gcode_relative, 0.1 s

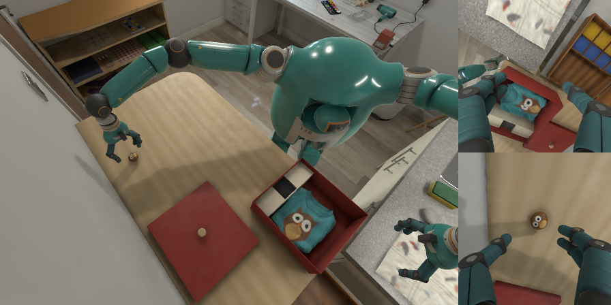R 385 -708 72, 10 2 -99, -95 31 -9, 75, tips 0 -47 146, 12 45 146, -12 45 146. L 535 198 213, -1 1 -100, 99 -13 -1, 91, tips 0 55 145, 12 -53 147, -12 -53 147. Base. Camera 692 -230 799, -48 -11 -87, -24 97 1

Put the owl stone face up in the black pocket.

T1 G91 G1 X0.0 Y0.0 Z0.0 A0.0 B0.0 C0.0 S75.7
T2 G91 G1 X0.0 Y0.0 Z0.0 A0.0 B0.0 C0.0 S90.7
